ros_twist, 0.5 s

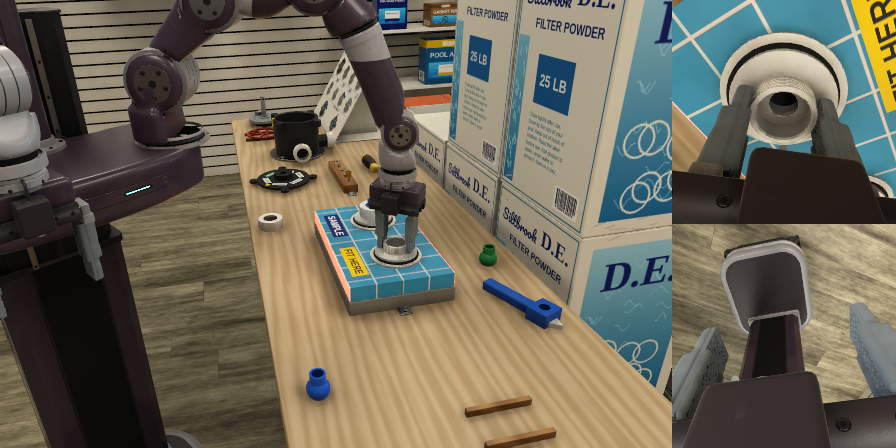R 327 -125 1081, 0 0 -100, 0 -100 0, 94. L 352 467 908, 0 0 -100, -95 -33 0, 46. Base. Camera 926 -247 1399, -65 62 -44, 70 71 -3

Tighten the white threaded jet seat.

right_twist: {linear: {x: 0.000, y: 0.000, z: 0.000}, angular: {x: 0.00, y: 0.00, z: 0.00}}
right_gripper: {position: 0.094}
left_twist: {linear: {x: 0.001, y: 0.001, z: -0.001}, angular: {x: 0.00, y: 0.00, z: -1.68}}
left_gripper: {position: 0.037}
cmd_vel: {linear: {x: 0.000, y: 0.000}, angular: {z: 0.000}}
